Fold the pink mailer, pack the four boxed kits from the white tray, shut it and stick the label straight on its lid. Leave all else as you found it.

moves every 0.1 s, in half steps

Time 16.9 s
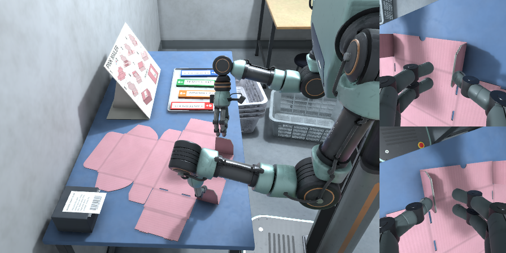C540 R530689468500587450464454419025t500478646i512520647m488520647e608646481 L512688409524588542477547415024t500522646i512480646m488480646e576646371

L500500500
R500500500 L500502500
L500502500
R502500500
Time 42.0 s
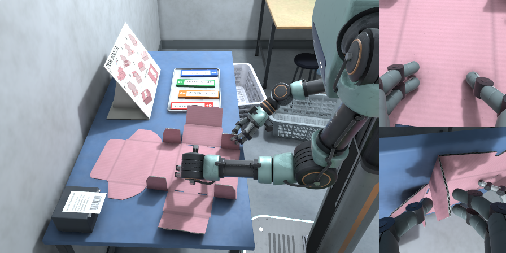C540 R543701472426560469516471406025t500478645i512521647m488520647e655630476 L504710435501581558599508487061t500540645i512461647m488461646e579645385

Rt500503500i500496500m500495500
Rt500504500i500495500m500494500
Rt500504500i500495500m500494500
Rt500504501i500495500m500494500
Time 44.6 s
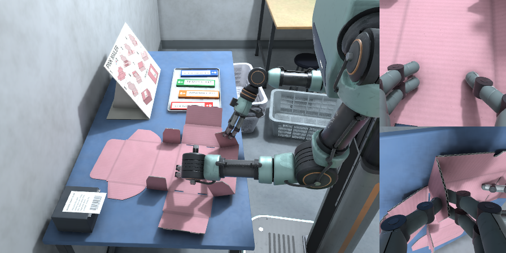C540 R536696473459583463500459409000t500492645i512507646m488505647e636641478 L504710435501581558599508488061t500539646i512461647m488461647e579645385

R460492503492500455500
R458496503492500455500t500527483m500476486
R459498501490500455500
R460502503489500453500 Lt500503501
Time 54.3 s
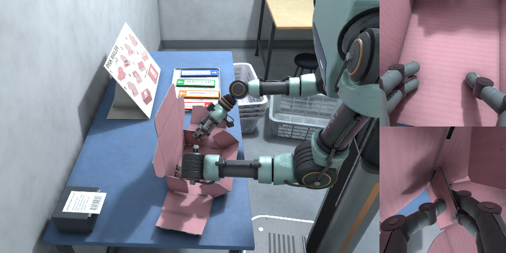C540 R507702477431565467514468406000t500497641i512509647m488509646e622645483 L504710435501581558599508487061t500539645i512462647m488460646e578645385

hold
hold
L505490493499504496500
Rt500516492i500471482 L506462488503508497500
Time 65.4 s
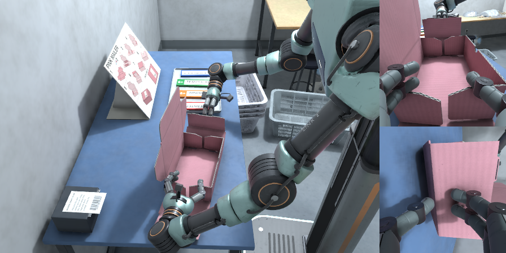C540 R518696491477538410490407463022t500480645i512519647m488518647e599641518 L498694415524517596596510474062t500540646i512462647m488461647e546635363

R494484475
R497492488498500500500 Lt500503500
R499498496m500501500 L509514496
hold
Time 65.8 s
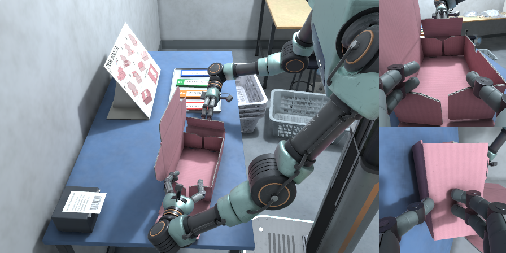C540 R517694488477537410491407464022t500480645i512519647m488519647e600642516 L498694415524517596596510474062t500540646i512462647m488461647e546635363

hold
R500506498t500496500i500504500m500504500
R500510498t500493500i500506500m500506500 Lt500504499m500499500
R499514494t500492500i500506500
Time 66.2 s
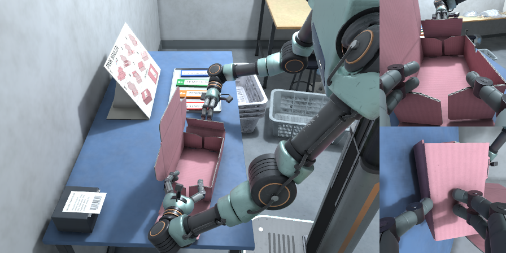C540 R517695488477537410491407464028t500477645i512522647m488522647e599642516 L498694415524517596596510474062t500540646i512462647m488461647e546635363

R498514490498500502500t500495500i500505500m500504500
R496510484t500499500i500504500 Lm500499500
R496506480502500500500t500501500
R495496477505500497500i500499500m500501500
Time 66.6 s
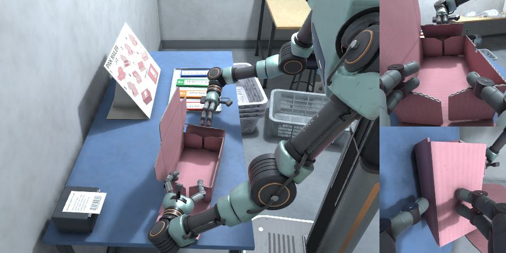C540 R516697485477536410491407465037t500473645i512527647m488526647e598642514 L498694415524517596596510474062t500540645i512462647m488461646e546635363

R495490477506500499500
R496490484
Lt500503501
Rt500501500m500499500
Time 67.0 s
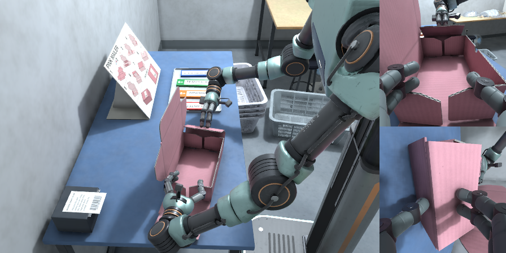C540 R516696482477539411491408462036t500473645i512526647m488526647e599643512 L498694415524517596596510474062t500540645i512462647m488461646e546635363

hold
Ri500498500
Rt500498500i500501500m500502500
R498494492502500500500t500490500i500509500m500511500
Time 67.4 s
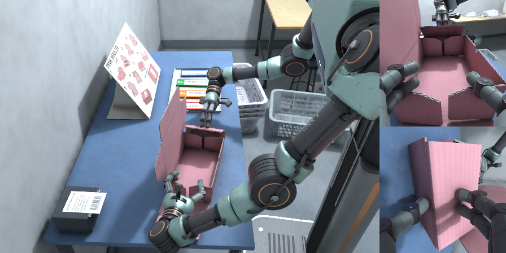C540 R516696482477539411491408462037t500472645i512526647m488526647e599643512 L498694415524517596596510474062t500540646i512462647m488461646e546635363

R496488484504500499500t500488500i500511499m500510500
R495484479506500499500t500489500i500511499m500507500
R493484477t500493500i500508499
R492484475504500499500i500502500
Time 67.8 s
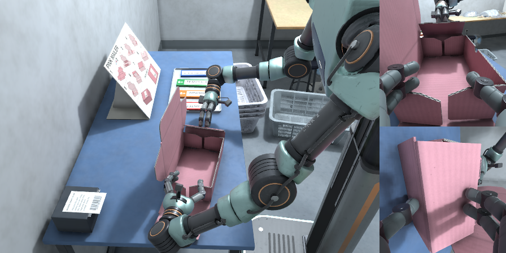C540 R514693478477542412490409459060t500459645i512538646m488535647e601644510 L498694415524517596596510474062t500540646i512462647m488461646e546635363

R492486475504500499500t500502500i500498500m500498500 Lt500503500
R494490475504500499500t500508499i500494500m500495499
R494492475504500499500
R495494477510500498500i500496500
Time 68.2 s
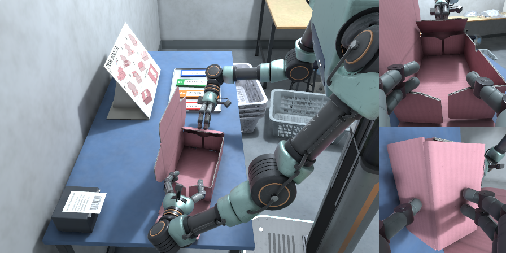C540 R513691473478546414489411456051t500464645i512534646m488531646e601645507 L498694415524517596596510474062t500540646i512462647m488461646e546635363

R495496479515500495500t500501501i500501501m500504501
R496498480525500492500
R496500482533500491500
R496504484539500491500
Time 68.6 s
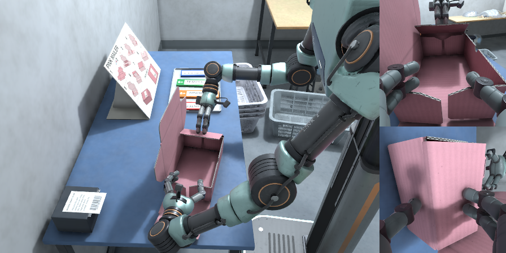C540 R512691470481563425484423439055t500463646i512535647m488535647e601646500 L498694415524517596596510474062t500540646i512462647m488461646e546635363

R496508484543500490500
R495508487539500489500
R496508491529500491500
R499506494518500496500
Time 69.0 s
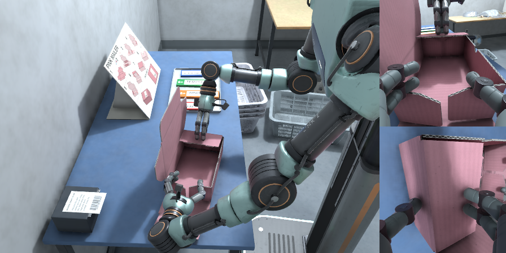C540 R512693468485581443480441422055t500464646i512535647m488535647e599646488 L498694415524517596596510474061t500540646i512462647m488461646e546635363

Ri500500499
hold
R500500500
Rt500501499 Lm500500501
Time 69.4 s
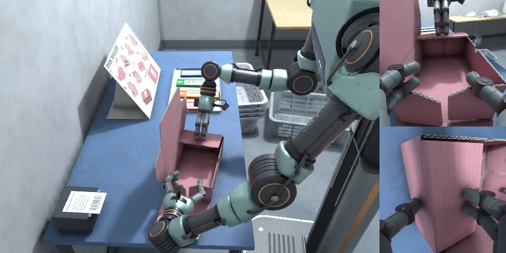C540 R512694468485582444480442421054t500464646i512535646m488535647e599646486 L498694415524517596596510474061t500540646i512462647m488461646e546635363

Ri500499500m500498499
R500504498505500497500i500496501m500495500
R497510497515500495500
R497516497518500496500i500495500m500500501 Lm500499500
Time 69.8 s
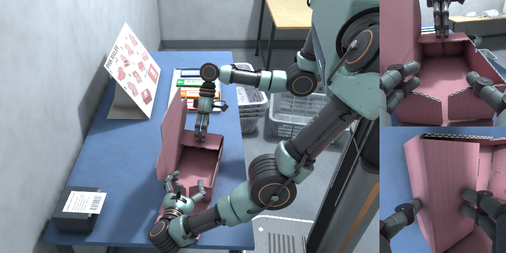C540 R512695468487586450479448417051t500464645i512532647m488532647e597646484 L498694415524517596596510474061t500540646i512462647m488462647e546635363

R500520498514500497500t500500501i500495500m500501500 Lm500498500
R500522502510500498500t500502500i500498499m500497499
R501520504506500499500t500506499i500496499m500494498 Lt500504500
R501522506506500499500t500506499m500494499
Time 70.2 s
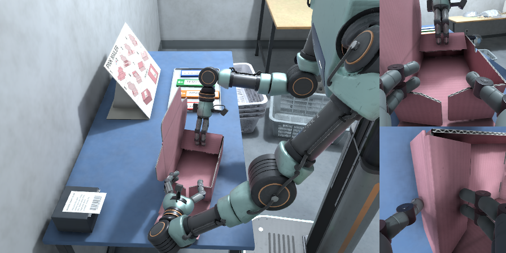C540 R512700468489589455478454414045t500468645i512529646m488530646e597645481 L498694415524517596596510474061t500540645i512462647m488462647e546635363

R501522506506500499500i500496500m500495500
R501520504t500504500i500496500m500496500
R501518504504500499500i500496500m500496500
R501514506506500499500t500504500i500496500m500496500
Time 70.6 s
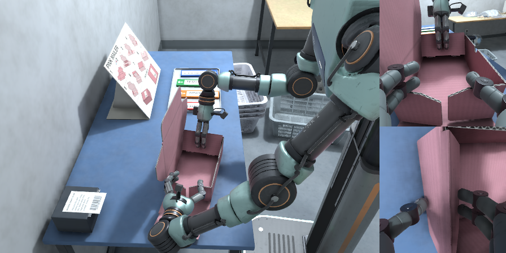C540 R512704469489590458478457413037t500472644i512526646m488526646e596645481 L498694415524517596596510474061t500540645i512462647m488462647e546635363

R501508506506500499500t500504500i500495500m500495500 Lm500497499
Rt500505499i500494499m500494499
R500502502502500500500t500506499i500493499m500493499
Rt500506499i500492499m500492499
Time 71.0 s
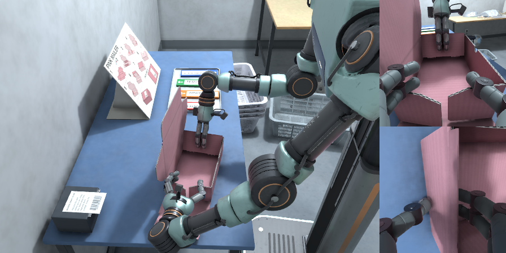C540 R512704470490591460478459412028t500478644i512523646m488523646e596645480 L498694415524517596596510474061t500540645i512462647m488462646e546635363

R500500502t500506499i500492499m500492499
R500500500t500506498i500491498m500491498 L500500500500500500500
Rt500507498i500490498m500490498
R500500502t500508498 Lt500504500
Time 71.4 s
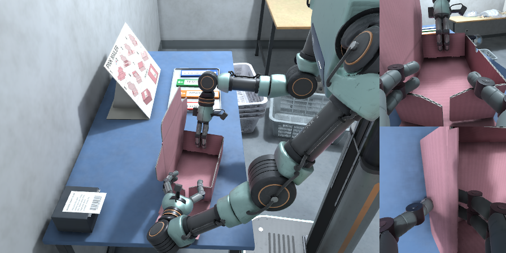C540 R512705470490591460478459412023t500480644i512520646m488520646e596645480 L498694415524517596596510474063t500542645i512462647m488461646e546635363

Rt500509497i500490497m500490497 Lt500502500m500497501
Rt500511497i500490497m500490497
Ri500489497m500489497 Lt500501500m500497501
R501500506502500500500t500512496i500488496m500488496
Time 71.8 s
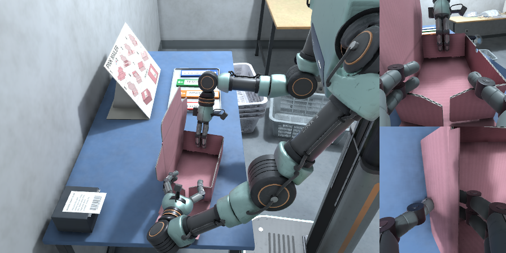C540 R512705470490591461477460411021t500481644i512519646m488519646e596645480 L498694415524517596596510474064t500542645i512462647m488461647e546635363

R502500510t500513495i500487496m500487496 Lt500500499
R505502511t500513495i500486495m500486495 Lt500499500
R505502511496500501500
R504502509490500502500t500514495i500485495m500485495
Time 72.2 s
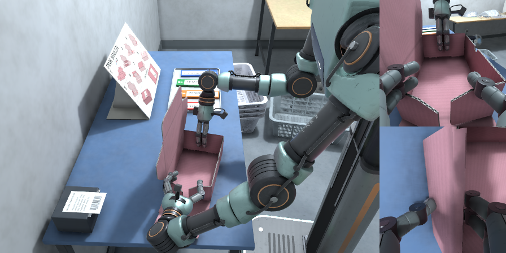C540 R513705471490591460478458412017t500484643i512517646m488517646e597646482 L498694415524517596596510474064t500542645i512462647m488459647e546635363

R504502509488500503500
Rt500514494i500483494m500484494 Lt500499500m500501500
Rt500514494i500482493m500483493
Lm500502499
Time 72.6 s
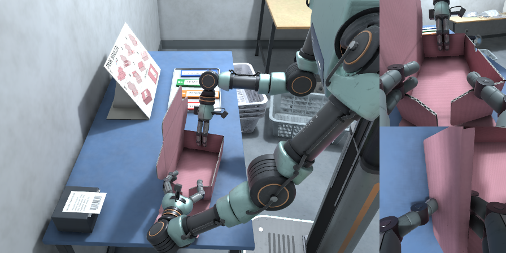C540 R513705472489589456478455413013t500486642i512516646m488516646e597646485 L498694415524517596596510474064t500541645i512462647m488459647e546635363

Rt500515494i500482493m500482493 Lt500499500
Lm500503499
Rt500516493i500482492m500482492
Lt500498500
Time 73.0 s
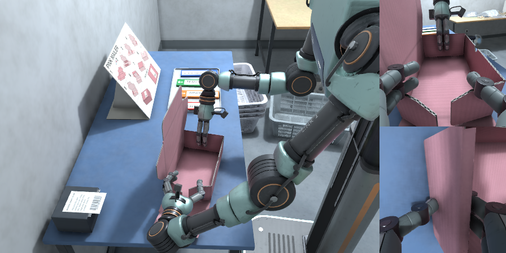C540 R513705472489589456478455413011t500487642i512515646m488515646e598646485 L498694415524517596596510474063t500541645i512462647m488460646e546635363

Rt500517492i500481491m500481491
Rt500519491i500479491m500479491 Lm500503501
Lt500499501
Rt500520490i500479490m500479490
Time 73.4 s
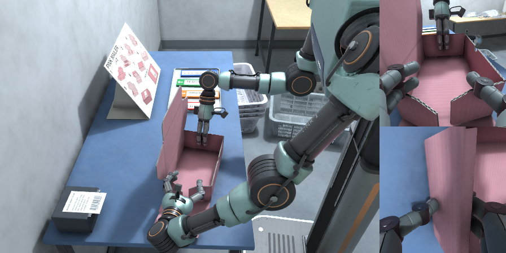C540 R513705472489589457478455413008t500488642i512513646m488513646e598646485 L498694415524517596596510474062t500540646i512462647m488460647e546635363

hold
Rt500521490i500479490m500479490
hold
hold
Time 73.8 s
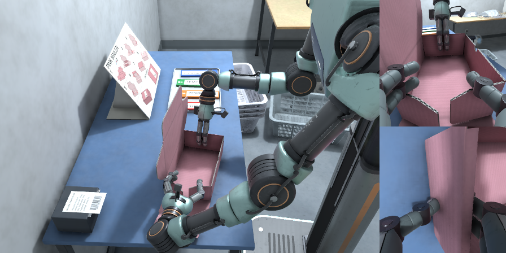C540 R513705473489589457478455413006t500489642i512512646m488512646e598646485 L498694415524517596596510474062t500540646i512462647m488460647e546635363

Lt500498499m500503499
R502500498495500503500t500516493i500483492m500483492
R502506498489500505500t500513494i500485493m500486493
R502512500486500503500t500511496i500487494m500487494 Lm500502500
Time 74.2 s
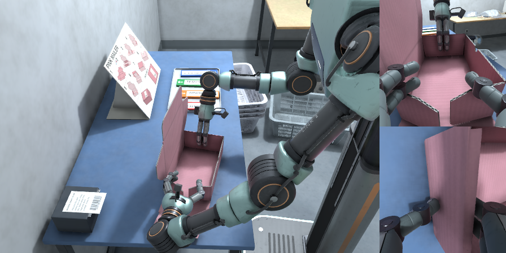C540 R513706472487587452479451416006t500489642i512512646m488512646e598646486 L498694415524517596596510474059t500538645i512462647m488462646e546635363

R500516502t500509496i500488494m500488494
R502520502496500501500t500507498m500488495 Lt500501500m500501500
R503526503t500505499i500489495m500489495
R503530503t500502501 Lt500502500
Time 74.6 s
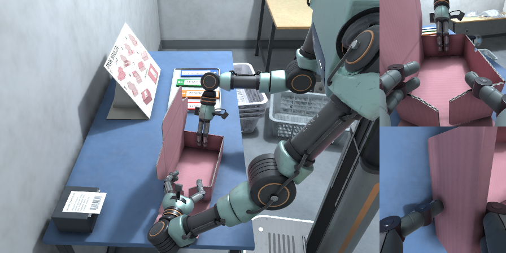C540 R513708473486585450479448417003t500493639i512514646m488514646e598646489 L498694415524517596596510474059t500538645i512462647m488462646e546635363

R503532503t500503500i500489496m500490496
R503534505i500489496 Lt500503500m500501500
R506540507t500502501
R506544507t500501501 Lt500503500m500500501
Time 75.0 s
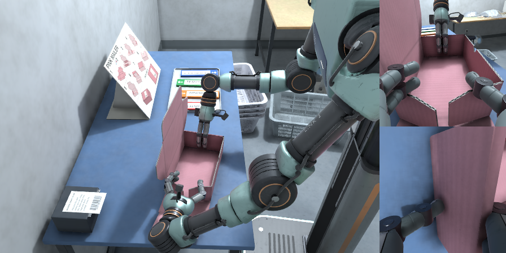C540 R513709473485585450480448417004t500494639i512515645m488515645e598646490 L498694415524517596596511474060t500539645i512462647m488462646e545634363

R506546507i500488497
R506544509
R495502503500500500500 L495502505
hold
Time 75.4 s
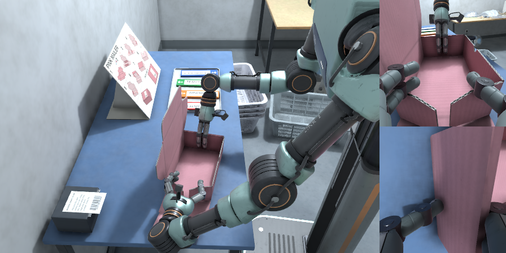C540 R512709473485587452480450416005t500492640i512514646m488514646e598646489 L498694415524517596596510474062t500541645i512462647m488462647e545635363

R497508503m500489497
Ri500491497m500491497 Lt500501501m500499500
Rt500503500 Lm500498499
R505508503498500498500
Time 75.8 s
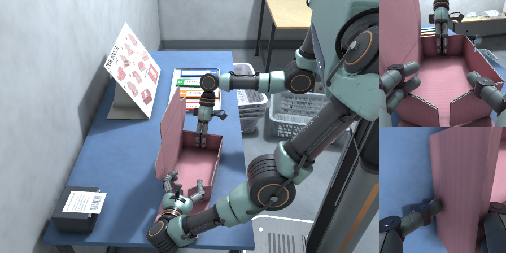C540 R511709474485586452480449416005t500492640i512514646m488514646e597646489 L497694415524517596596510474062t500541646i512462647m488462647e546635363

R507514505495500497500 L504504501m500498499
R510522508495498495500 L505510505500500498500t500500499
R511530512495498495500 L506512507497500497500t500500499m500498500
R511538514 L506514507
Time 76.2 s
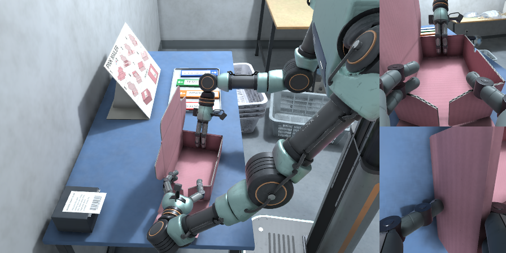C540 R511709474487585450480448417005t500493639i512515646m488515646e596646490 L498694416524517596596510474061t500540645i512462647m488461646e544634364

R513540513 L505516505t500501500
hold
Lt500502501
hold
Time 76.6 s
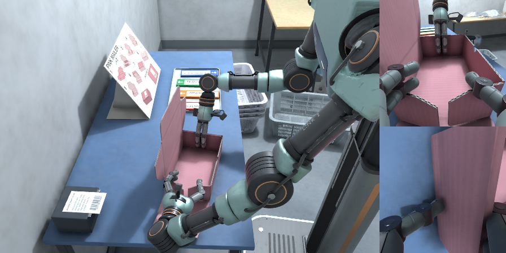C540 R511709474486586450480449417005t500494639i512516646m488516646e596646491 L498694416524517596596510474061t500539645i512462647m488461646e543633365

Lt500503501m500499501
Rt500500501i500493498m500493498
Rt500500501i500499500m500499500
R513538511t500498500i500501500m500501500
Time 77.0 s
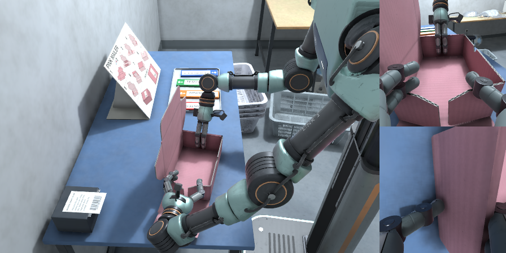C540 R512710474486586450480448417010t500494639i512520646m488520646e596646491 L498694416524517596596510474061t500539646i512462647m488461647e543633365

Rt500497500i500501500m500501500 Lt500503500m500499500
Rt500496500i500499499m500499499
Rm500496499
R510526508501500496500i500494499m500494499
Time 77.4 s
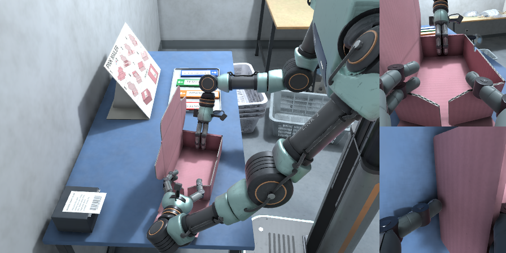C540 R512711474487585449480447418020t500490639i512527646m488527646e596646491 L498694416524517596596510474061t500539646i512462647m488462647e544634365

R509516504503500495500i500492500m500492500 Lt500504500
R506506501507500494500i500491500m500490500
R505498497509500496500i500491499m500490499
R505484495515498495500i500492499m500492499 Lm500496500
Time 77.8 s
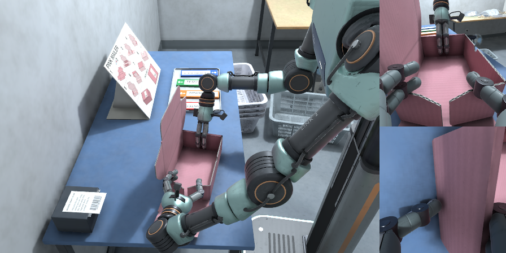C540 R513709474489588454478452415012t500490639i512519645m488519646e596646489 L497694416524517596596511474061t500540646i512462647m488464647e544634365

R501464494521498493500m500494499
R497444495520500496500i500499500 L510514500m500495500
R497436497i500502500m500501500 Lm500494500
R500438500m500503500
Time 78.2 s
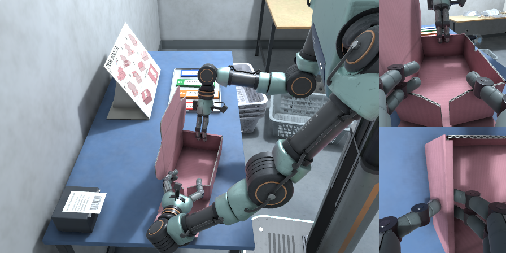C540 R512697473491593463477462410011t500489639i512518645m488516645e596645481 L497694416524517596596511474061t500540646i512462647m488463647e544634364

R501442504m500504500 Lm500494500
R503456514t500501500i500502500
R507480529505500497500t500497502i500502501m500502501 Lm500494500
R505498532509500496500t500492504i500502501m500502501
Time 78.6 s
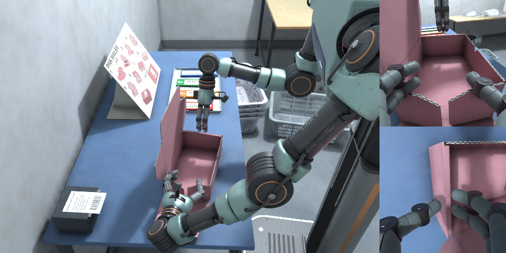C540 R514690477492594466477465409015t500488640i512520646m488520646e595645483 L497694416524517596596511474061t500540645i512462647m488462646e544634364

R502504518506500499500t500490505i500502501m500502501 Lm500493500
Rt500492504
Rt500495502m500502500
Rt500497501
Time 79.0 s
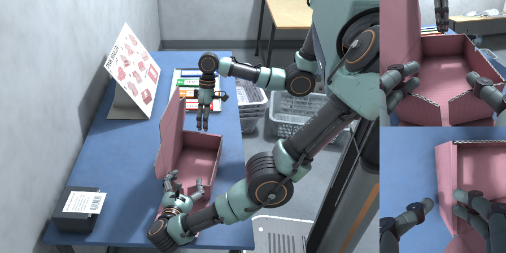C540 R514690479493594467477466409025t500479645i512521646m488521646e595646484 L497694416524517596596511474061t500540645i512462647m488461646e544634364

Lm500494501
hold
R498502502t500499500
hold
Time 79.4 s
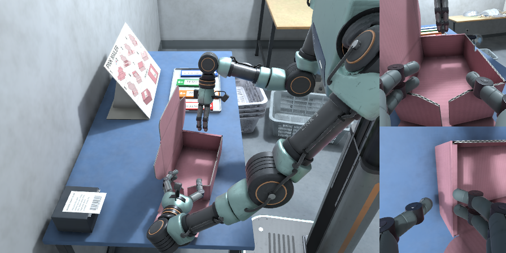C540 R514691479493594467477466409027t500478645i512521646m488522646e595646484 L497694416524517596596511474062t500540645i512462647m488461647e544634364

hold
Lm500495500
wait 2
R493504497
R488508494
R491514496498500502500
